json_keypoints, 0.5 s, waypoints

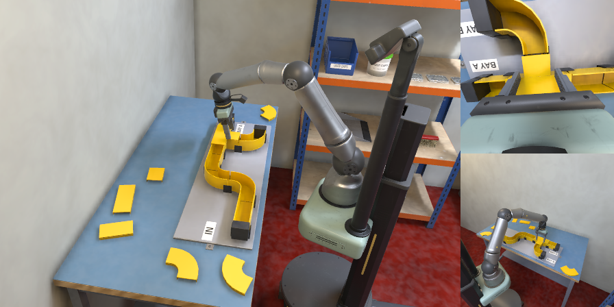R 539 0 92, -21 -8 -97, -34 94 0, 72. Base. Camera -139 1255 980, 39 -72 -58, -87 -49 3
{"arm": {"points": [564.4, 9.8, 208.6, 554.7, -42.9, 91.8, 523.6, 43.6, 91.5]}, "base": [0.0, 0.0, 0.000]}

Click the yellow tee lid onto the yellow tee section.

{"arm": {"points": [560.5, 9.3, 206.2, 575.7, -34.1, 86.2, 544.6, 52.3, 86.2]}, "base": [-0.2, -0.1, 0.000]}
